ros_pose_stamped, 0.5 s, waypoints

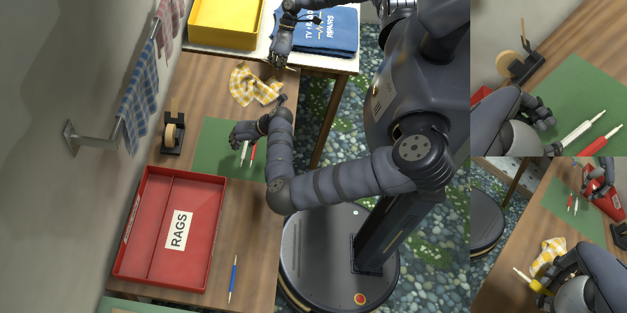R 334 -487 841, 0 0 -100, 19 98 0, 9, tips 16 34 125, 21 58 125, 4 57 126, -13 54 121, -28 54 109. L 442 -109 845, 0 0 -100, -98 22 0, 21, tips 15 -29 124, 21 -65 126, 4 -65 125, -13 -65 122, -28 -68 109. Base. Camera 427 765 2099, 3 -54 -84, -99 -10 3
right_pose: {position: {x: 0.3338, y: -0.4874, z: 0.8407}, orientation: {x: -0.097, y: -0.995, z: 0.000, w: 0.002}}
right_gripper: {position: 0.0086}
right_thumb: {thumb_x: 0.0157, thumb_y: 0.0338, thumb_z: 0.1250}
right_index: {index_x: 0.0210, index_y: 0.0580, index_z: 0.1253}
right_middle: {middle_x: 0.0041, middle_y: 0.0568, middle_z: 0.1255}
right_ring: {ring_x: -0.0129, ring_y: 0.0538, ring_z: 0.1214}
right_little: {little_x: -0.0277, little_y: 0.0540, little_z: 0.1092}
left_pose: {position: {x: 0.4421, y: -0.1094, z: 0.8453}, orientation: {x: -0.625, y: 0.780, z: -0.001, w: 0.000}}
left_gripper: {position: 0.0210}
left_thumb: {thumb_x: 0.0151, thumb_y: -0.0289, thumb_z: 0.1242}
left_index: {index_x: 0.0209, index_y: -0.0648, index_z: 0.1258}
left_middle: {middle_x: 0.0039, middle_y: -0.0650, middle_z: 0.1254}
left_ring: {ring_x: -0.0126, ring_y: -0.0655, ring_z: 0.1219}
left_little: {little_x: -0.0278, little_y: -0.0675, little_z: 0.1093}
base: {forward: 0.0000, left: 0.0000, turn_left: 0.000}

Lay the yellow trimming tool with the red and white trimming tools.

right_pose: {position: {x: 0.3508, y: -0.4334, z: 0.8899}, orientation: {x: -0.277, y: -0.961, z: -0.002, w: 0.004}}
right_gripper: {position: 0.0000}
right_thumb: {thumb_x: 0.0155, thumb_y: 0.0454, thumb_z: 0.1217}
right_index: {index_x: 0.0207, index_y: 0.0515, index_z: 0.1233}
right_middle: {middle_x: 0.0043, middle_y: 0.0535, middle_z: 0.1244}
right_ring: {ring_x: -0.0125, ring_y: 0.0518, ring_z: 0.1212}
right_little: {little_x: -0.0275, little_y: 0.0547, little_z: 0.1092}
left_pose: {position: {x: 0.4254, y: 0.0891, z: 0.8862}, orientation: {x: -0.625, y: 0.780, z: 0.000, w: 0.000}}
left_gripper: {position: 0.0228}
left_thumb: {thumb_x: 0.0151, thumb_y: -0.0280, thumb_z: 0.1242}
left_index: {index_x: 0.0209, index_y: -0.0668, index_z: 0.1258}
left_middle: {middle_x: 0.0038, middle_y: -0.0663, middle_z: 0.1254}
left_ring: {ring_x: -0.0126, ring_y: -0.0668, ring_z: 0.1220}
left_little: {little_x: -0.0278, little_y: -0.0685, little_z: 0.1093}
